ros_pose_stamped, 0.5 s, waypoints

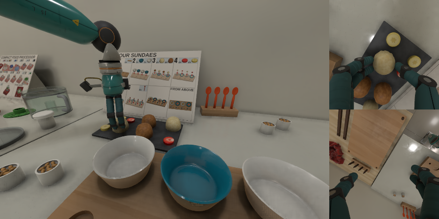R 271 -503 346, 20 -17 -97, -47 85 -25, 112, tips 0 -65 145, 12 64 147, -12 63 147. L 491 261 44, 0 -1 -100, 87 50 -1, 43, tips 0 31 146, 12 -30 147, -12 -30 147. Base. Head 16 22. Camera 198 25 222, 89 25 -37, 27 -96 0
right_pose: {position: {x: 0.2714, y: -0.5030, z: 0.3465}, orientation: {x: -0.254, y: 0.958, z: -0.108, w: 0.075}}
right_gripper: {position: 0.1122}
right_thumb: {thumb_x: 0.0000, thumb_y: -0.0655, thumb_z: 0.1454}
right_index: {index_x: 0.0115, index_y: 0.0642, index_z: 0.1469}
right_middle: {middle_x: -0.0115, middle_y: 0.0634, middle_z: 0.1466}
left_pose: {position: {x: 0.4908, y: 0.2610, z: 0.0439}, orientation: {x: 0.501, y: 0.865, z: -0.005, w: 0.002}}
left_gripper: {position: 0.0435}
left_thumb: {thumb_x: 0.0000, thumb_y: 0.0310, thumb_z: 0.1455}
left_index: {index_x: 0.0115, index_y: -0.0296, index_z: 0.1466}
left_middle: {middle_x: -0.0115, middle_y: -0.0296, middle_z: 0.1466}
base: {forward: 0.0000, left: 0.0000, turn_left: 0.000}
head: {pan: 0.274, tilt: 0.384}

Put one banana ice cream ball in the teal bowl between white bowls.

right_pose: {position: {x: 0.2714, y: -0.5030, z: 0.3462}, orientation: {x: -0.254, y: 0.958, z: -0.108, w: 0.075}}
right_gripper: {position: 0.1127}
right_thumb: {thumb_x: 0.0000, thumb_y: -0.0654, thumb_z: 0.1454}
right_index: {index_x: 0.0115, index_y: 0.0643, index_z: 0.1470}
right_middle: {middle_x: -0.0115, middle_y: 0.0637, middle_z: 0.1465}
left_pose: {position: {x: 0.4910, y: 0.2611, z: 0.0455}, orientation: {x: 0.501, y: 0.866, z: -0.002, w: 0.005}}
left_gripper: {position: 0.0226}
left_thumb: {thumb_x: 0.0000, thumb_y: 0.0188, thumb_z: 0.1426}
left_index: {index_x: 0.0115, index_y: -0.0204, index_z: 0.1447}
left_middle: {middle_x: -0.0115, middle_y: -0.0208, middle_z: 0.1447}
base: {forward: 0.0000, left: -0.0004, turn_left: 0.000}
head: {pan: 0.262, tilt: 0.384}
